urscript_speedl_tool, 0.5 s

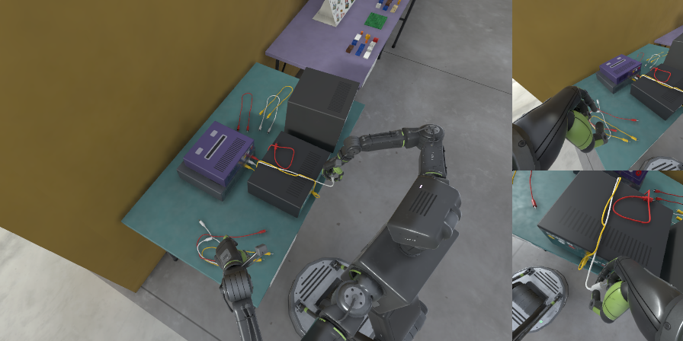R 355 1253 687, 25 86 -44, -76 46 46, 2, tips 18 34 107, 19 56 108, 6 45 63, -11 43 55, -22 42 51. L -53 972 286, 30 91 30, 70 1 -71, 11, tips 18 -28 106, 17 -66 108, 7 -43 74, -10 -40 66, -21 -40 59. Base. Camera 1391, 0 86 51, 100 0 0

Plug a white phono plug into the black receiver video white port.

speedl(in_tool([0.003, 0.001, 0.002, 0.13, -0.31, -0.63]), a=5) # right
rq_move(255) # right
set_thumb([0.000, 0.000, 0.000]) # right
set_index([0.000, 0.000, 0.000]) # right
set_middle([0.000, 0.000, 0.000]) # right
set_ring([0.000, 0.000, 0.000]) # right
set_little([0.000, 0.000, 0.000]) # right
speedl(in_tool([0.000, -0.001, 0.000, 0.00, 0.00, 0.00]), a=5) # left
rq_move(225) # left
set_thumb([0.000, 0.000, 0.000]) # left
set_index([0.000, 0.000, 0.000]) # left
set_middle([0.000, 0.000, 0.000]) # left
set_ring([0.000, 0.000, 0.000]) # left
set_little([0.000, 0.000, 0.000]) # left
set_base([0.000, 0.000, 0.000])
